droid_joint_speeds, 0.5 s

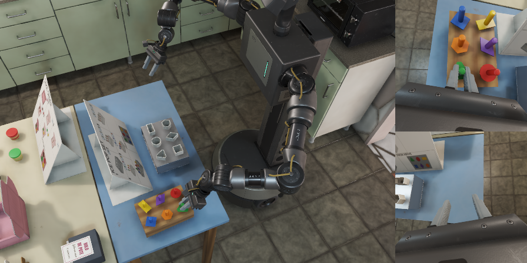R joints 96 54 -100 118 -58 -25 -48, 579 -292 186, 56 17 -81, 28 -96 0, 52. L joints 68 59 -77 91 -50 -24 -75, 642 428 91, 57 -5 -82, -9 -100 0, 13. Torso joints 744. Camera 819 1014 1501, -21 -53 -82, -94 35 2

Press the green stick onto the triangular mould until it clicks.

[-0.01, 0.00, 0.00, 0.00, 0.01, -0.01, -0.01, 0.53, 0.20, 0.03, -0.01, 0.09, -0.22, 0.04, 0.15, 0.95, 0.003]
